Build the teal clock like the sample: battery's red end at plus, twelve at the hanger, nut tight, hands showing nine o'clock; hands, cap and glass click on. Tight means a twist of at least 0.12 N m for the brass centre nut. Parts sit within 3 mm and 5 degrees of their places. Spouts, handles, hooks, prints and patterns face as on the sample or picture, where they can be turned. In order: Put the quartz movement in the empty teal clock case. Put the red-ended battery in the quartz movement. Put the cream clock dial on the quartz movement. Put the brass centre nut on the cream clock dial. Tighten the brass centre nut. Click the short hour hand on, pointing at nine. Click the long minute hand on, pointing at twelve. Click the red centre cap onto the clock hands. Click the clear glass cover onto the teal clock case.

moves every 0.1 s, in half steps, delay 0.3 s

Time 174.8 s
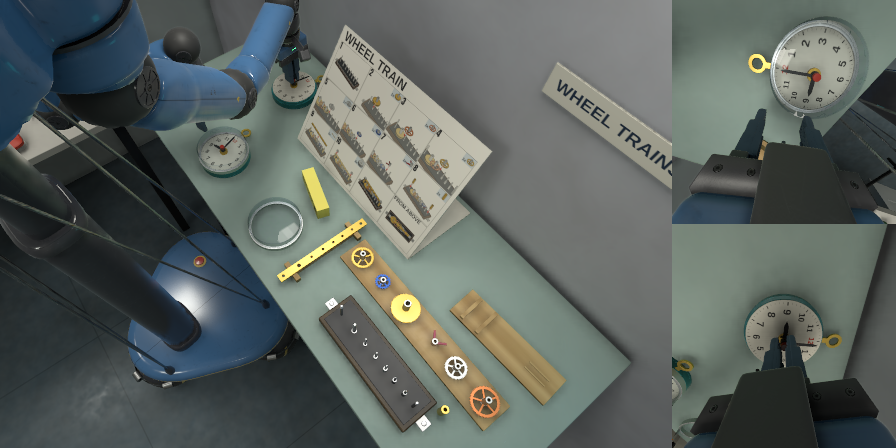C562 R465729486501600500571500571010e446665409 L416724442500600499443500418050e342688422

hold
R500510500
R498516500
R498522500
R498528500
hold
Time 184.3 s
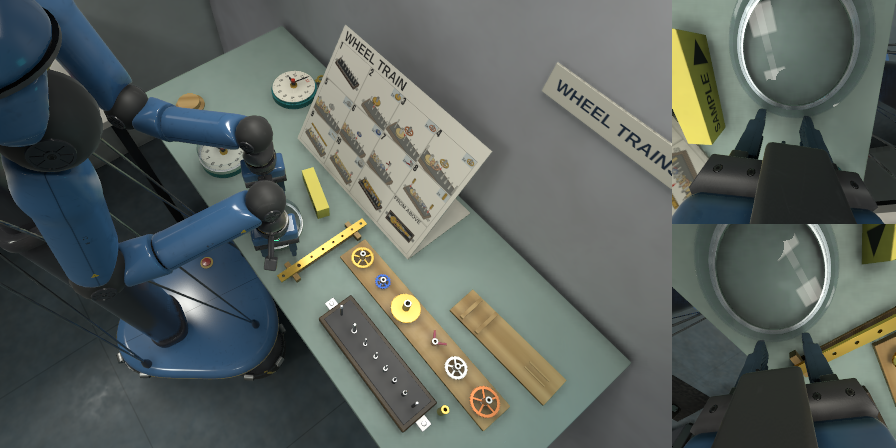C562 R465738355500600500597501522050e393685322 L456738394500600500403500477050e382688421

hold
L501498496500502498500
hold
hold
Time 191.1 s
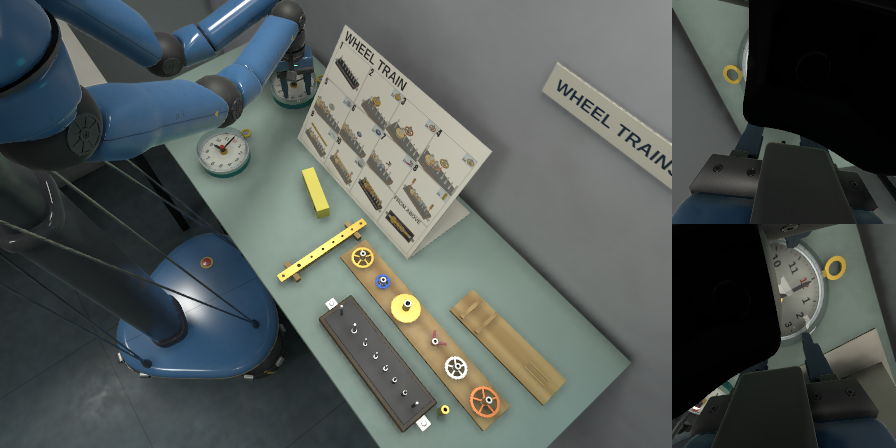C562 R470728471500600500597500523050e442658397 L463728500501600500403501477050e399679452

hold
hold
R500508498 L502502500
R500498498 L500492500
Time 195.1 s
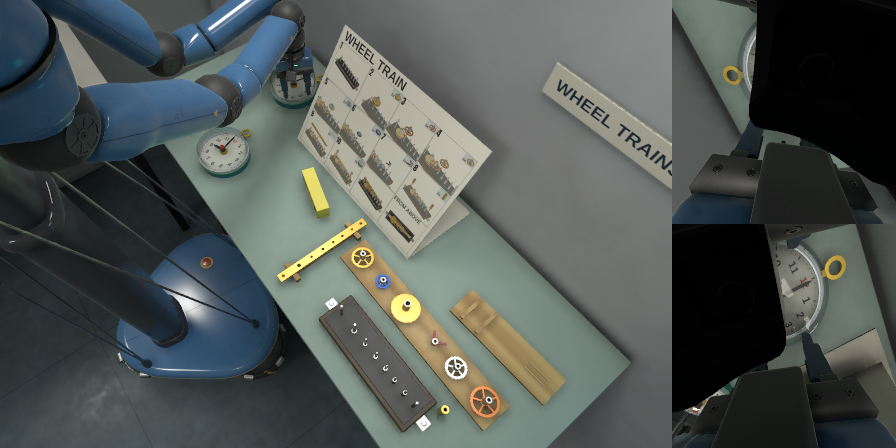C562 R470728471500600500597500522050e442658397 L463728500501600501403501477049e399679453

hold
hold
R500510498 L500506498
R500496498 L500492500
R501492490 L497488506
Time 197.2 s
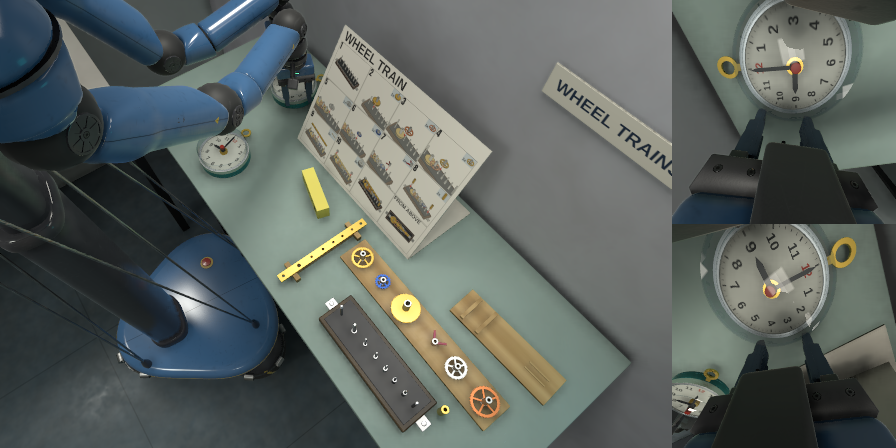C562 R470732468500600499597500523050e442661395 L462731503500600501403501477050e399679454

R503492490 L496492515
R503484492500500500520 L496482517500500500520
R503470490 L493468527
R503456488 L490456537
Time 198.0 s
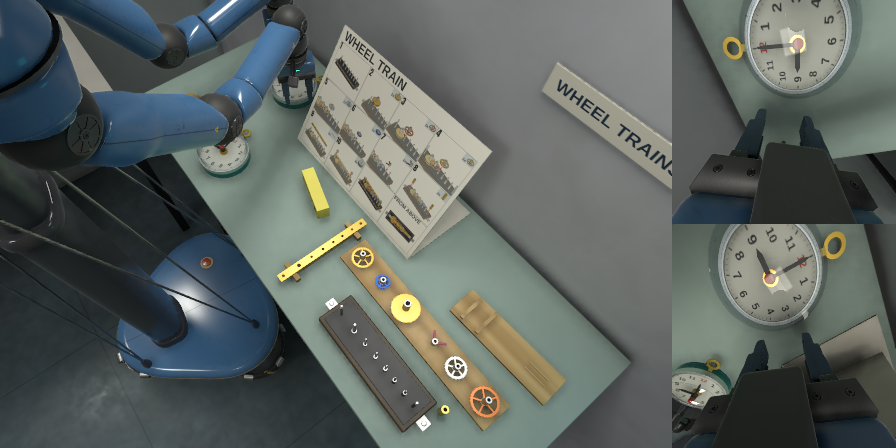C562 R471725465500600500597500523051e441664391 L460725510501600500403501477050e400677458

R502492498 L499494506
hold
hold
hold
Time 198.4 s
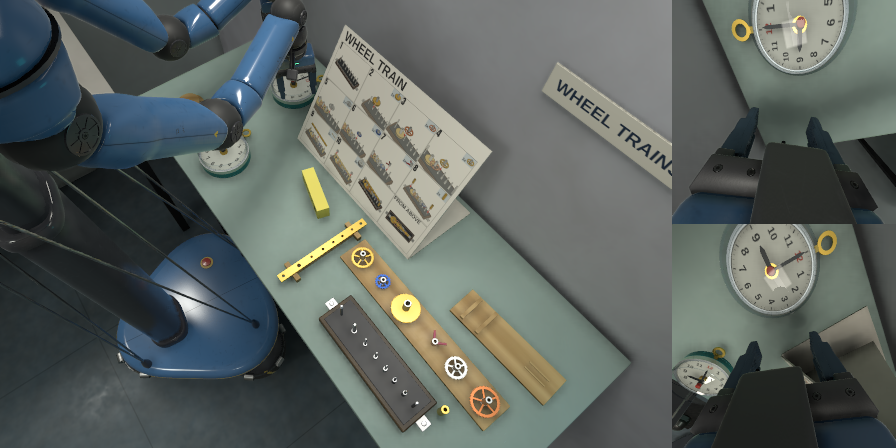C562 R471719463500600500597500523070e441666390 L459719515501600500403501477070e401674461

hold
hold
hold
hold
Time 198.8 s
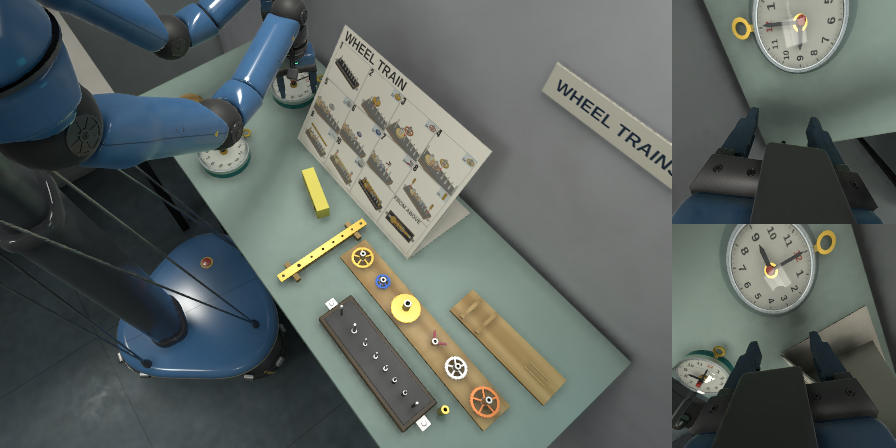C562 R472719463500600499597500523070e441666390 L459718515500600500403500477070e401674461

hold
hold
hold
hold
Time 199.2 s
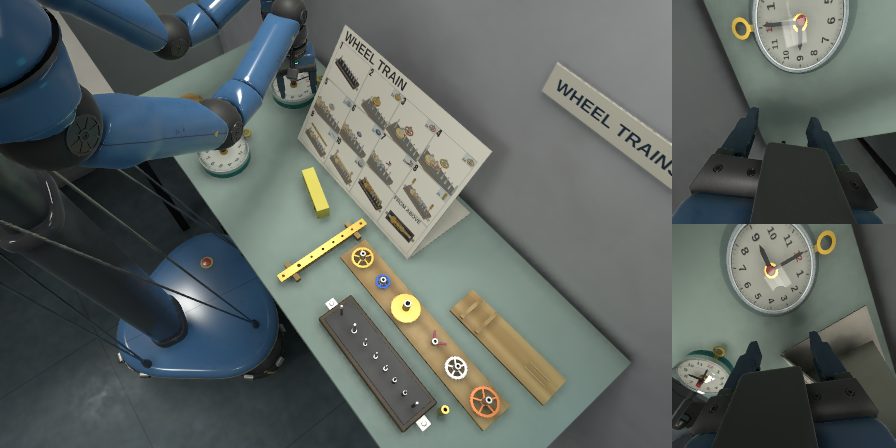C562 R472719463500600499597500523070e441666390 L459718515500600500403500477070e401674461

done
